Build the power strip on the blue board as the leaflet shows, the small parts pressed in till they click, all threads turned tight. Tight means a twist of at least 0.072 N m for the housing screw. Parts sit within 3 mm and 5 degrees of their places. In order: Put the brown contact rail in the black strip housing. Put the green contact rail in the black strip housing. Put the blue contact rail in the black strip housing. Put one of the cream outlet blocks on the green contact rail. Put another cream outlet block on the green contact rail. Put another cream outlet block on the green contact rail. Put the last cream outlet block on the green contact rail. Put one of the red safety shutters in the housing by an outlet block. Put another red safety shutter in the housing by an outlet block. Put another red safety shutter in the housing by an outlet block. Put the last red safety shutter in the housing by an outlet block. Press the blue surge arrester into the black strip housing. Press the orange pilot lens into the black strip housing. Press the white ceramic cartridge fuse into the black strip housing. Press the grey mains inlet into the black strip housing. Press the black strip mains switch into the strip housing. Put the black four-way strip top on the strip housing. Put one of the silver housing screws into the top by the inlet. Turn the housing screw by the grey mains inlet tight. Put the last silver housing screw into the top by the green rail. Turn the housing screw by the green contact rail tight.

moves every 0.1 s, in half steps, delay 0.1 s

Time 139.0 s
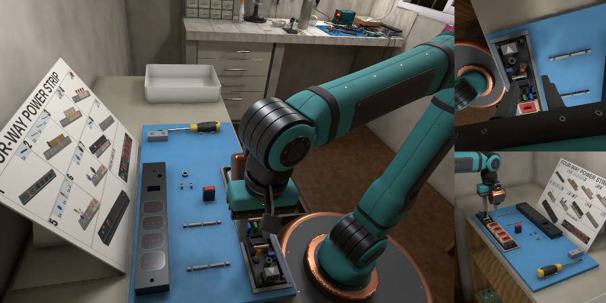C537 R520610331501600499402501480039

R427498620
R427500618
R431502610
R445508589
R461514563504498501500
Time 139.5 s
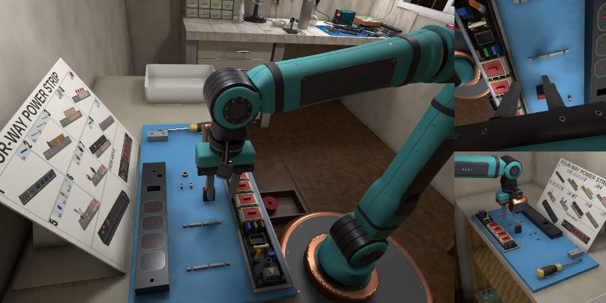C537 R504610356500600498402500480039

R480512537
hold
R499502506
hold
hold
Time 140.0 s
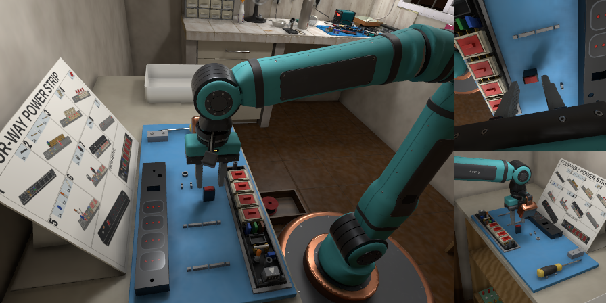C537 R499613364500600500402500479039

hold
R500504500500502500500
R500512500
R500524500
R502532500
R502532500
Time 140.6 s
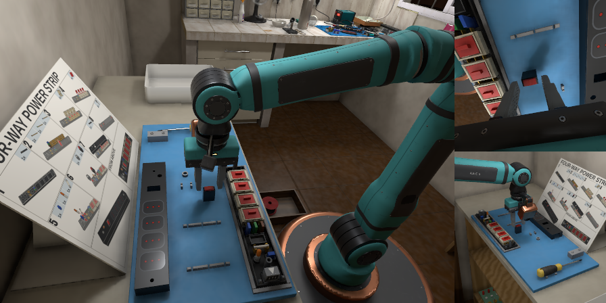C537 R499616364500600500402500480039

R502526500
R502514500
hold
hold
hold
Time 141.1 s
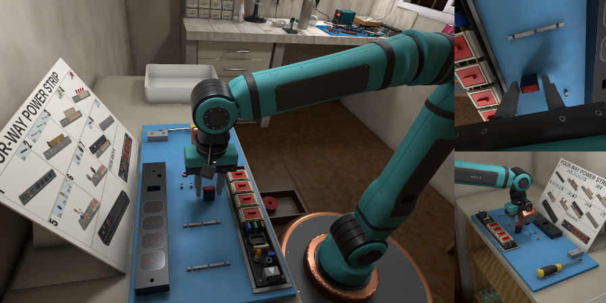C537 R499620364500600500402500480039

R502498500500500502475
hold
hold
hold
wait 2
R507476495
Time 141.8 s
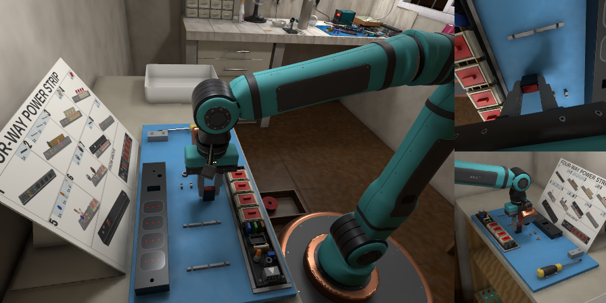C537 R499620364499600500402499480027

R515454487
R538432463
R562430437
R585446411
R600474398
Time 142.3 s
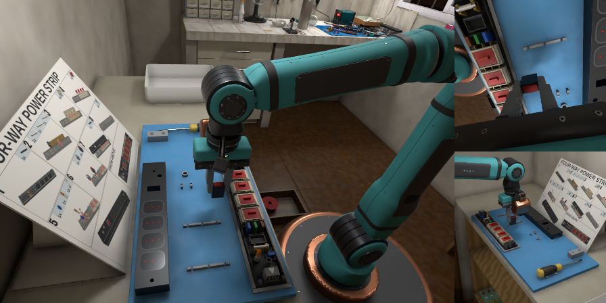C537 R506610357499600500402499480027

R603500394
R597520401
R574534425
R548540453
R525532478
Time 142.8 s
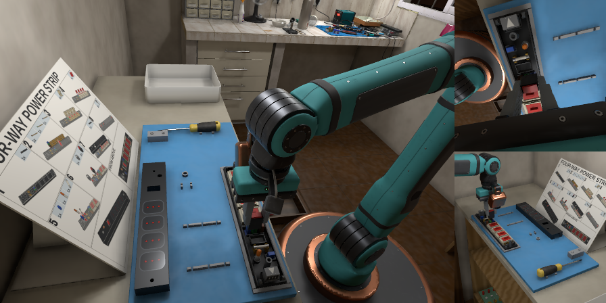C537 R525612337499600501402499480027

hold
hold
hold
hold
R502506500
R502512500
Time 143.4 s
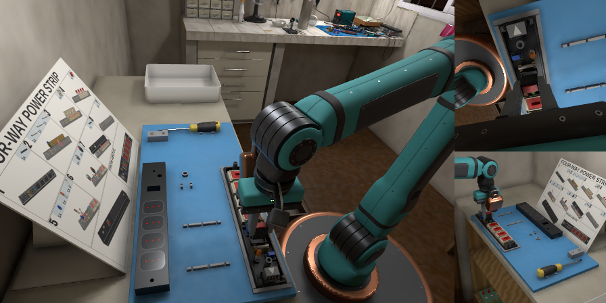C537 R526615336499600500402499480027

R502514500
R502512500
R502510500
R502510500
R502508500
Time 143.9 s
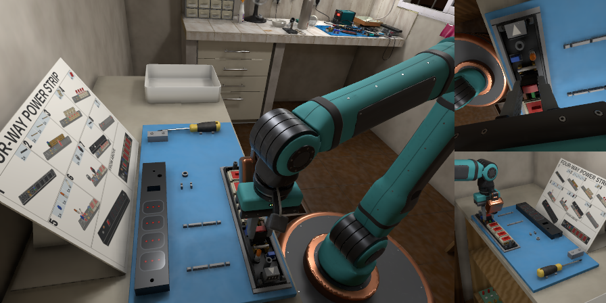C537 R526618336500600500402500480027

R502506500
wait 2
R502500500
hold
R502504500
R502512500
R502518500
R502524500500500498500
R502526500
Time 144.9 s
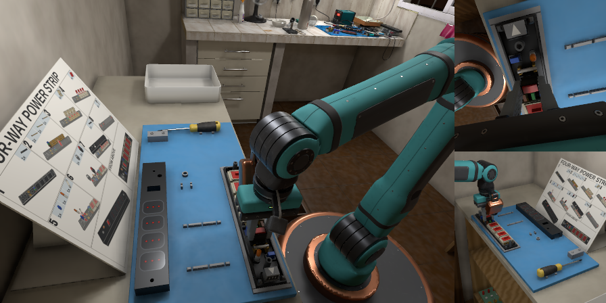C537 R526619336499600500402499480027

R502526500
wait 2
R502512500
R502502500
R502496500
R502492500
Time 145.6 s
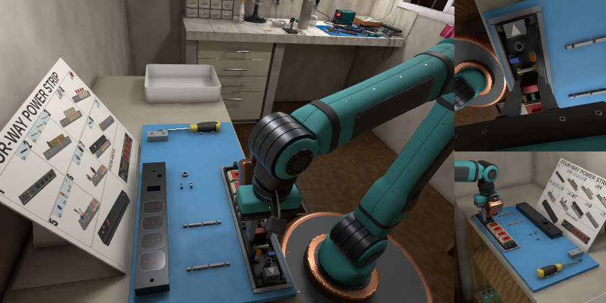C537 R526619336500600500402500480027

hold
hold
hold
hold
R502498500
R502500500
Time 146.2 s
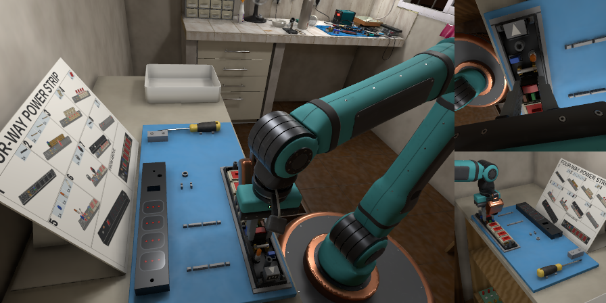C537 R526619336500600500402500480027

R502502500
R502500500502500500510
R502498500500500500507
hold
hold
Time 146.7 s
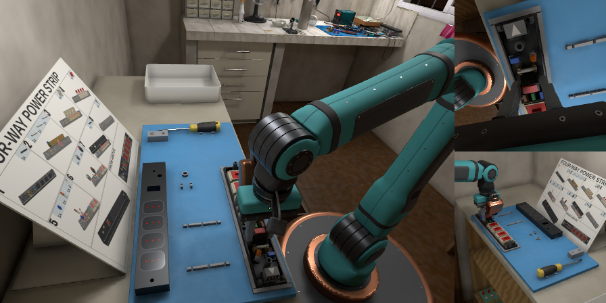C537 R527619335500600500402500480034

hold
hold
R502478500
R500458502
R493448503
R481452504
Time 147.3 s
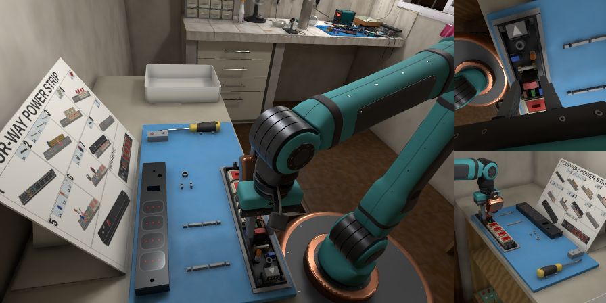C537 R526615336500600500402500480034

R447470512
R411484519500500500535
R376496526
R359498529
R351498531
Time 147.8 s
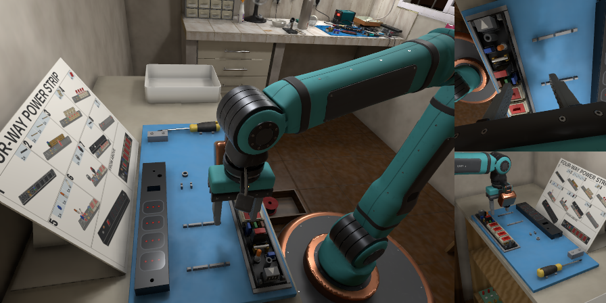C537 R510611339501600500402501480069

R350498533
R350500533
R357502532
R383512525
R417520518
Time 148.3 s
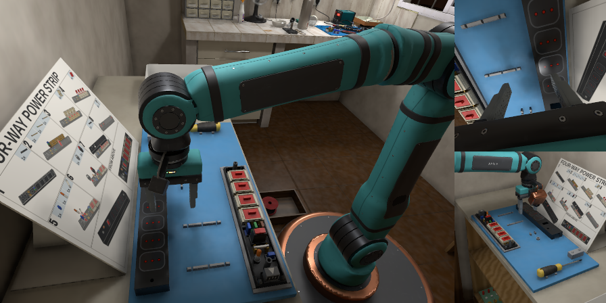C537 R478611345501600500402501480069

R455518511
hold
hold
R500498500
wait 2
R500504500
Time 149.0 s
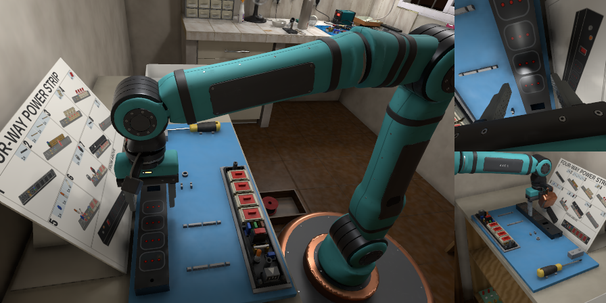C537 R470614347500600500402500480069

R500512500
R500526502
R502536502
R502536500
R502528500
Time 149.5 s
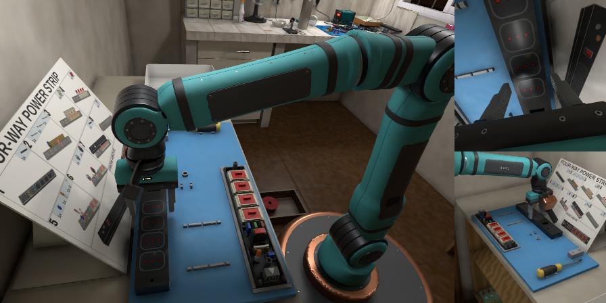C537 R469619347500600500402500480069

R502514500
hold
hold
hold
R502498500500500502475
hold
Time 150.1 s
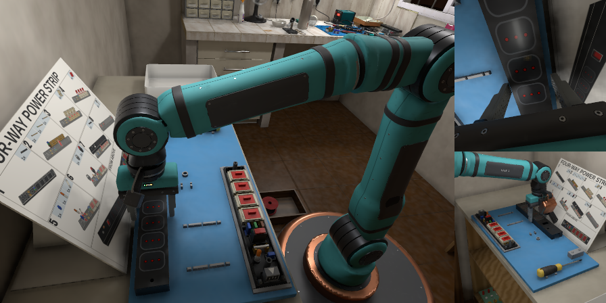C537 R469622347500600500402500480069

hold
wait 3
R504486501
R510470502
R524444503500494500500
R538428504500484500500
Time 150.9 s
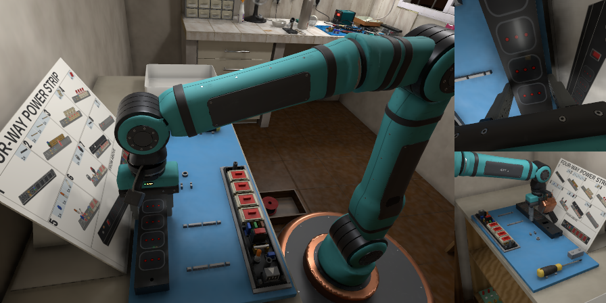C537 R470620347500600500402500480057

R552432507500458498500
R560450508500434498500
R565474507501412498500
R567486507501402498500
R566494507501396498500
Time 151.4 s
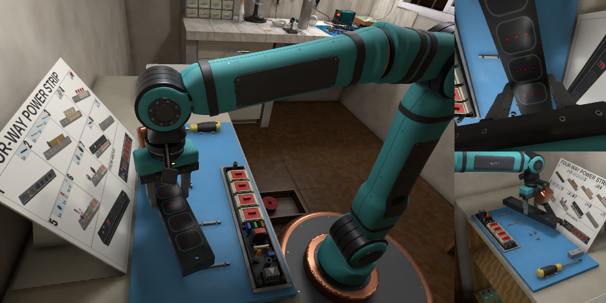C537 R480609348500600500414500448057

R566496508501396498500
R566498509502394499500
R565496509502394499500
R565496509502394499500
R565496507502394500500
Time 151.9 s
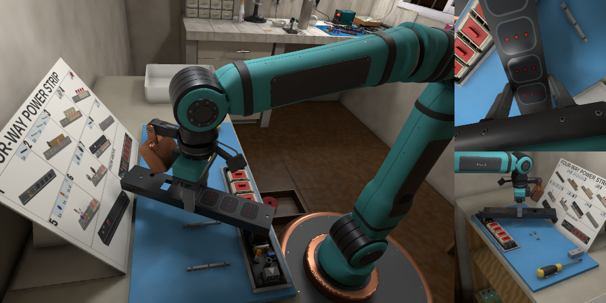C537 R494609350500600502476502403057

R567498507502394500500
R566498507502394500500
R564496507502394500500
R564496507502394501500
R564496507502394501500
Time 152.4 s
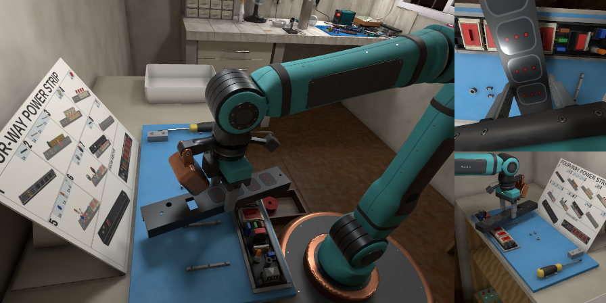C537 R507609351498600503553504415057

R564498506502394501500
R562498506500394503500
R554498505499396503500
R540506504500404500500
R525512503500418500500
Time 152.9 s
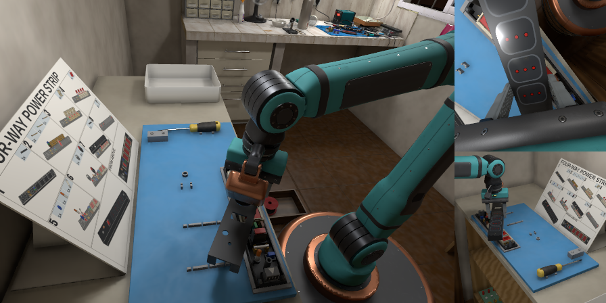C537 R520609352494600501597506479057

R512520501500444500500
R506520500500468500500
R504512501
hold
hold
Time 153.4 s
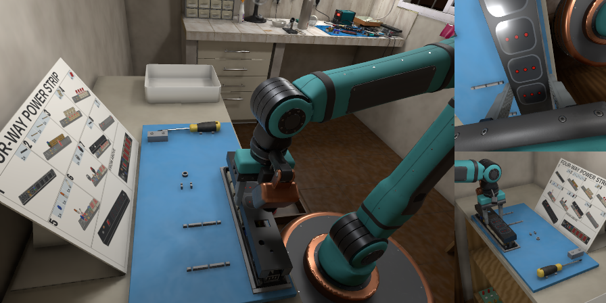C537 R523613352494600499598506519057

hold
R502506500500498502500
R502514500
R502516500498498502500
R500514500
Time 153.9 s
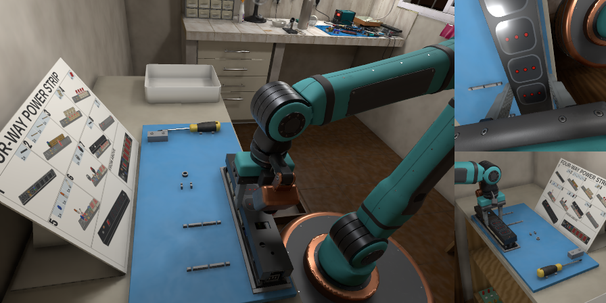C537 R524615353494600499598507520057

hold
R498504500
R498502500501500496500
R498502500502500492500
R500502500502500490500
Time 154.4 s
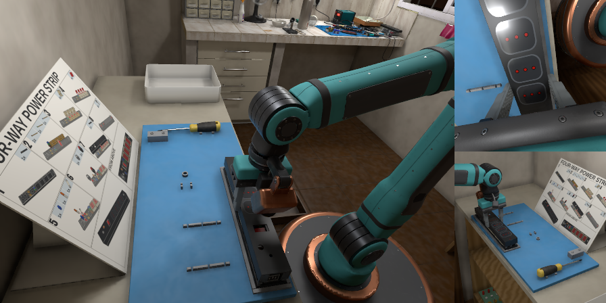C537 R523616352495600498598506520057

R500502500502500492500
R502504500
R502506500
R504508501
R502510500
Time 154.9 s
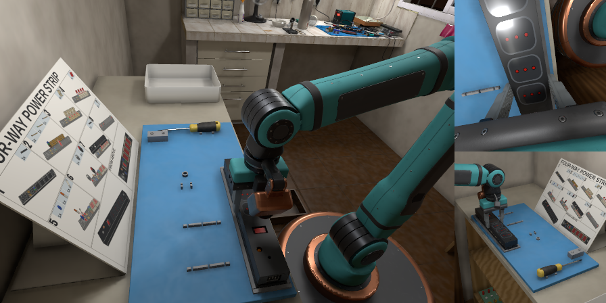C537 R523618352499600499598501520057

hold
hold
hold
R502502498498500500510
R502502498498500500508
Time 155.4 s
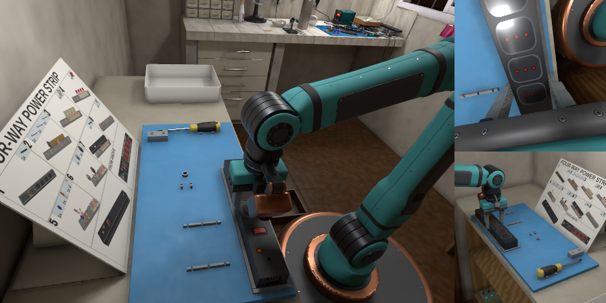C537 R523619353499600500598501520058

hold
hold
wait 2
R502478500
R502460502
R496450509500498500500
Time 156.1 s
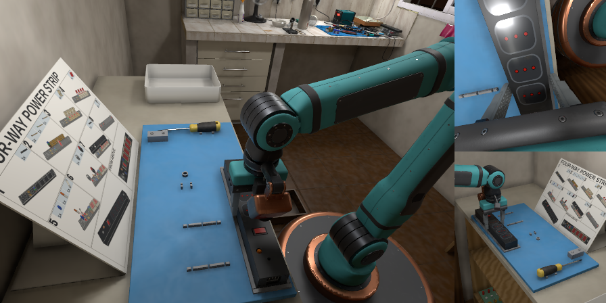C537 R523619352500600499598501520065

R486454520500496500500
R462470545502490500500
R438484571502486500460
R419494594502480500460
R409498605500478500460
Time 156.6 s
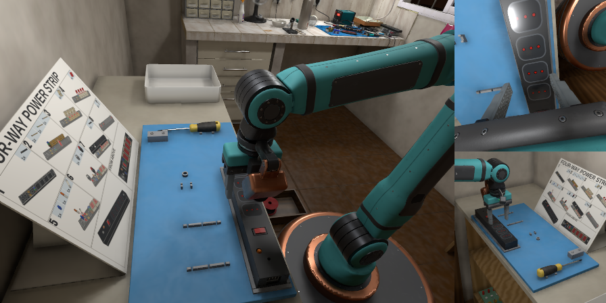C537 R518611359499600499597501525064

R405500612500476500474
R404500614502476501500
R402500616502476501500
R403498616504476502500
R403498614502476501500
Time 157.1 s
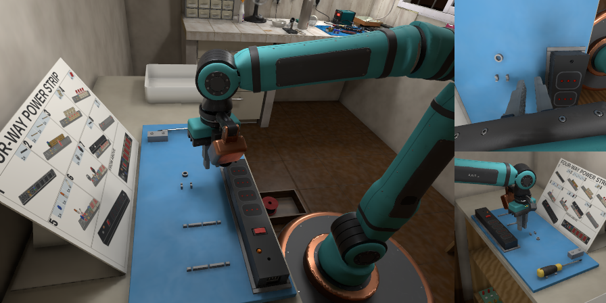C537 R497611382500600498591501541016

R401498614504476502500
R403498613502478501500
R403500615502478501500
R403500612502478501500
R408502607503478502500
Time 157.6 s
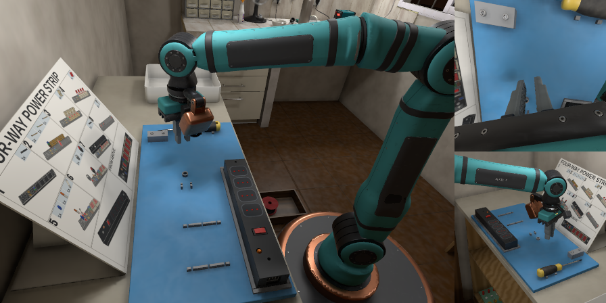C537 R476611406500600499583501556016

R425510586503482502500
R447518562502486501500
R472516534
R488508514
hold
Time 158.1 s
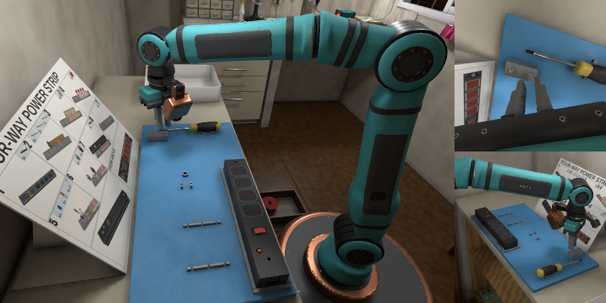C537 R461614423500600499575501566016

R501498498
hold
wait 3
R501496496
hold
hold
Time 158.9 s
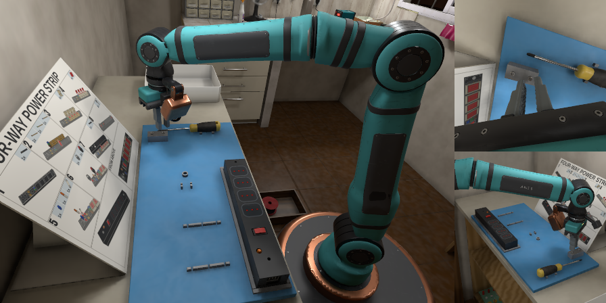C537 R461614423500600500575501566016

hold
R504508498
R504518498
R504528498
R501526498
R501518498
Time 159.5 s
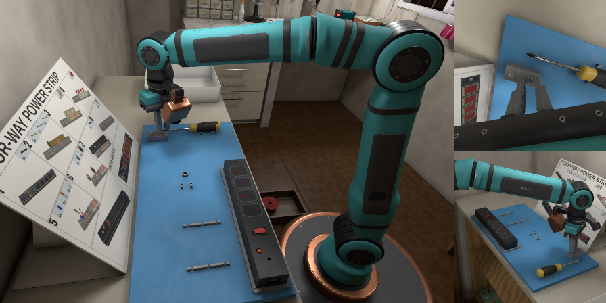C537 R461617423500600500575501566016

R501508498
hold
hold
hold
R503498497503500500484
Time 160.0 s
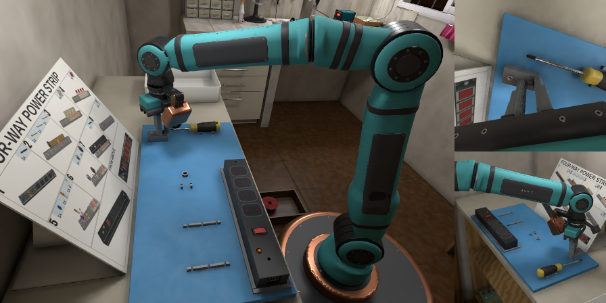C537 R461619423500600500575501566016

hold
hold
R501498499500500500500
hold
hold
hold
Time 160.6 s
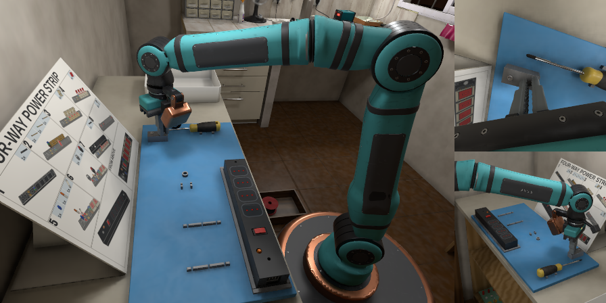C537 R461619423500600500575500566008

R501488499
R501476499
R503456500
R505442497500498500500
R516440479500494500500
R529448459500486500500
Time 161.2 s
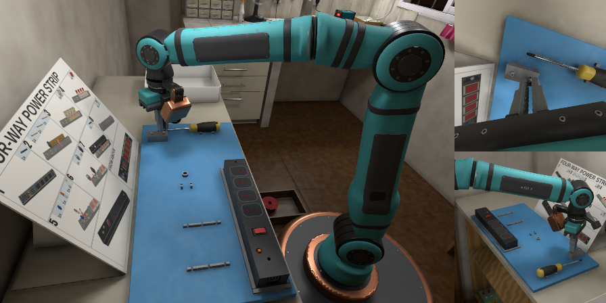C537 R461614423500600500575500566008

R550466427500476500500
R566482400500468500500
R579492383500462500500
R584496377500460500500
R584496377497460500500
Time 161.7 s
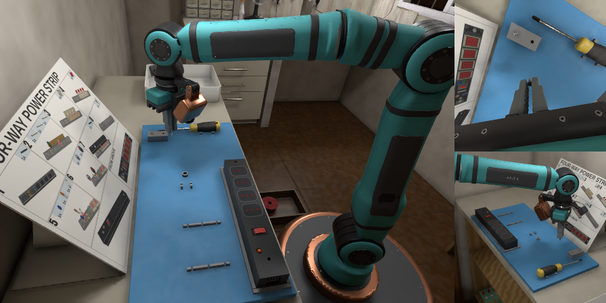C537 R471607408500600501562500578008

R584498376497460500500
R584498376499458498500
R585498375499458498500
R584498376499458498500
R585498376497458499500
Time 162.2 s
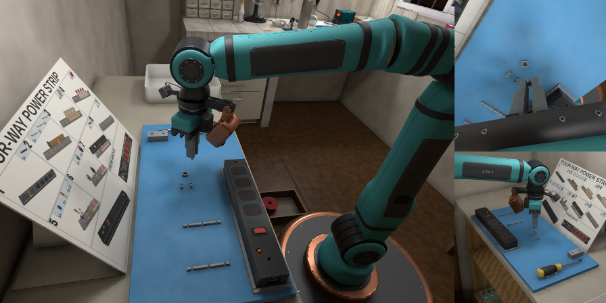C537 R489607381500600501536499593008

R585498375497458499500
R585498376498458500500
R584498377498460500500
R584498377498458500500
R583498377498458498500
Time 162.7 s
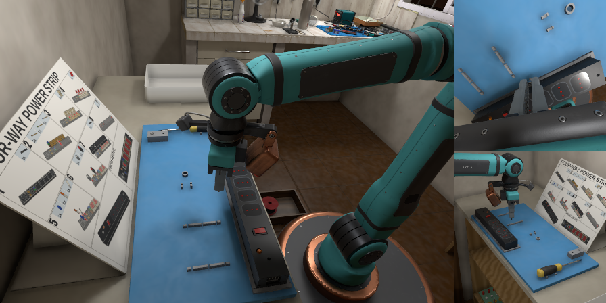C537 R506607355499600501506499600008

R584498376498458498500
R582500377498460498500
R580500383498462500500
R565510406498468500500
R546518431498476500500
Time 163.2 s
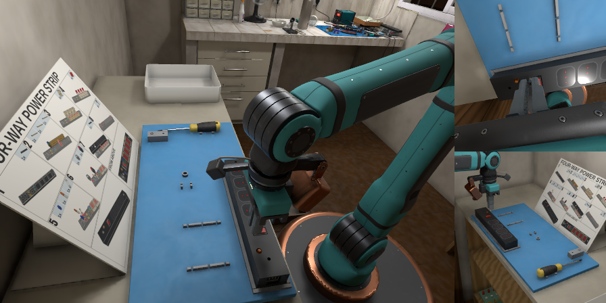C537 R524607329499600501476499597008

R526516462
R512510483
hold
hold
hold
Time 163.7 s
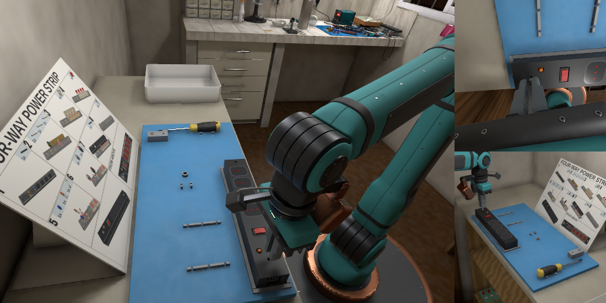C537 R530610320500600500466500594008

hold
hold
R501498503
hold
hold
R501498503
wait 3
R502502501
R501504503
R499508502
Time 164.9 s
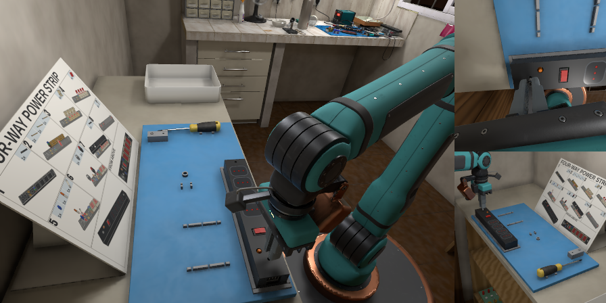C537 R530610320500600500466500594008

R499508502
R502510501
R502512501
R502512501500498500500
R502512501
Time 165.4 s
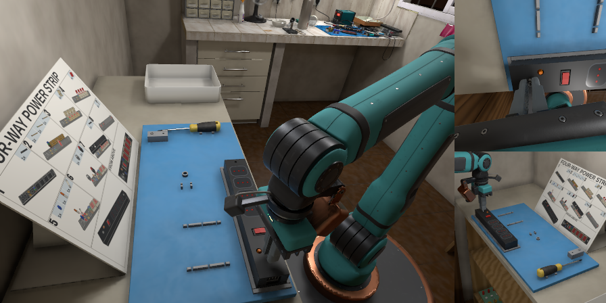C537 R530613320500600500466500594008

R502510501
R502506501
hold
hold
R502500501500546500500
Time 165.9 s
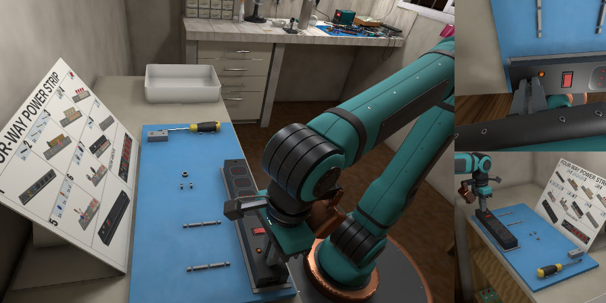C537 R530615320500600500465500594008

R502500501500594500500
R502500501500628500500
R502500500500638500500
R502500502500640500500
R501500502500640500500
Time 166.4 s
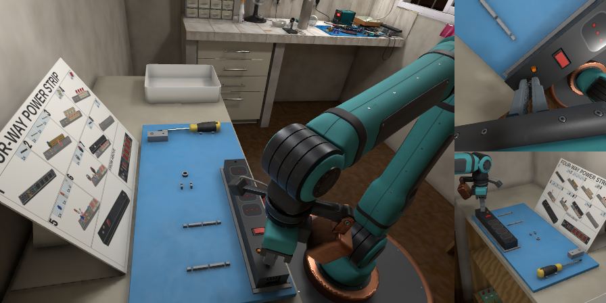C537 R530615320500600500536500593008

R501500502500642500500
R501500502500642500500
R502500501500642500500
R502500501500640500500
R501500502500640500500
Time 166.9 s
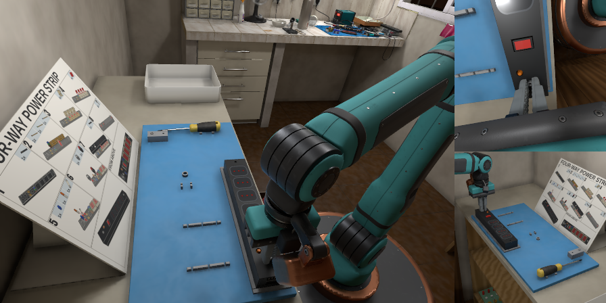C537 R529615320500600500599500516008

R502500502500640500500
R502500502500642502500
R503500501501642502500
R503500501500642500500
R503500503500640500500
